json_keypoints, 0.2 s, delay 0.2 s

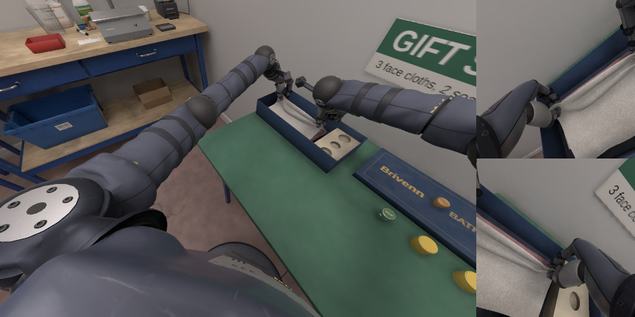R 684 -77 72, 6 -5 -100, 87 -49 8, 1, tips 17 35 125, 25 51 126, 8 50 124, -10 43 56, -22 41 51. L 781 110 72, 7 -4 -100, -83 55 -8, 0, tips 17 -47 120, 25 -62 126, 6 -60 125, -10 -43 56, -22 -42 51. Base. Camera 117 30 496, 53 24 -81, 41 -91 0
{"right": {"points": [675.7, -70.8, 191.2, 674.4, -71.9, 70.8, 692.6, -82.3, 72.5], "thumb": [17.4, 34.5, 125.0], "index": [25.2, 50.8, 125.9], "middle": [8.2, 50.3, 124.4], "ring": [-9.8, 42.8, 55.6], "little": [-21.7, 41.4, 50.8]}, "left": {"points": [773.1, 114.4, 191.3, 773.2, 115.5, 70.9, 789.8, 104.5, 72.5], "thumb": [16.8, -47.3, 120.5], "index": [24.8, -62.2, 126.2], "middle": [5.7, -59.8, 124.6], "ring": [-10.1, -43.3, 55.8], "little": [-21.9, -41.8, 51.1]}, "base": [0.0, 0.0, 0.000]}

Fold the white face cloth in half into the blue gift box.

{"right": {"points": [671.4, -71.7, 215.2, 649.0, -61.6, 91.8, 715.2, -98.0, 100.2], "thumb": [14.8, 7.1, 124.5], "index": [25.6, 84.4, 125.9], "middle": [6.6, 80.9, 125.7], "ring": [-9.8, 40.7, 63.1], "little": [-20.6, 39.1, 59.1]}, "left": {"points": [769.5, 114.6, 213.8, 752.2, 127.3, 90.8, 809.2, 89.1, 98.2], "thumb": [14.9, -11.6, 124.1], "index": [23.5, -80.1, 125.0], "middle": [6.0, -80.3, 125.3], "ring": [-10.1, -40.8, 65.4], "little": [-20.9, -39.6, 59.3]}, "base": [0.2, 0.0, 0.000]}
